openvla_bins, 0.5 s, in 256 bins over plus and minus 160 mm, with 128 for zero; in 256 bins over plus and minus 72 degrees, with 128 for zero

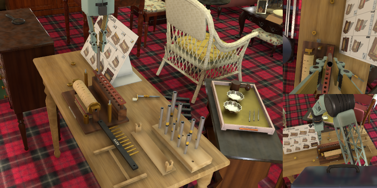R -196 -215 1378, -7 82 57, 87 -23 44, 16. Camera 1648, 7 -82 -57

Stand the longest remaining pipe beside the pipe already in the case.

129 118 121 128 128 128 41
